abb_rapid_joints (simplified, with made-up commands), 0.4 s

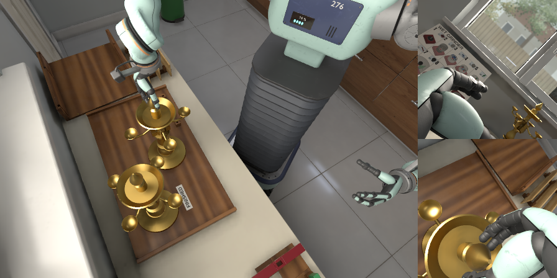R joints 123 58 -127 84 148 -86 169, 539 -257 312, 18 44 -88, -32 -82 -47, 39, tips 13 13 105, 20 66 105, 5 65 105. L joints 5 80 -37 107 31 48 96, 415 292 249, 17 -98 9, -98 -18 -9, 81, tips 13 10 103, 18 -89 104, 3 -89 105. Torso joints 285. Camera 807 71 829, -43 -24 -87, -53 85 2
T_ROB_R: MoveAbsJ [122.6,57.7,-127.3,84.5,148.1,-86.3,169.0], v10, fine, tool0;
T_ROB_R: g_MoveTo 39.1;
T_ROB_R: Set_thumb [13.1,13.4,104.5];
T_ROB_R: Set_index [20.0,65.5,105.0];
T_ROB_R: Set_middle [5.1,64.7,105.2];
T_ROB_L: MoveAbsJ [4.6,80.0,-36.9,106.6,31.3,48.2,95.7], v10, fine, tool0;
T_ROB_L: g_MoveTo 80.6;
T_ROB_L: Set_thumb [12.7,10.3,103.3];
T_ROB_L: Set_index [17.8,-89.0,104.3];
T_ROB_L: Set_middle [3.4,-89.5,105.3];
Set_torso [284.6];

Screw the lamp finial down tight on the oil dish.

T_ROB_R: MoveAbsJ [119.5,59.7,-121.7,84.3,142.5,-87.4,150.8], v60, fine, tool0;
T_ROB_R: g_MoveTo 39.7;
T_ROB_R: Set_thumb [13.2,13.1,104.5];
T_ROB_R: Set_index [20.0,65.6,105.0];
T_ROB_R: Set_middle [5.0,64.3,105.1];
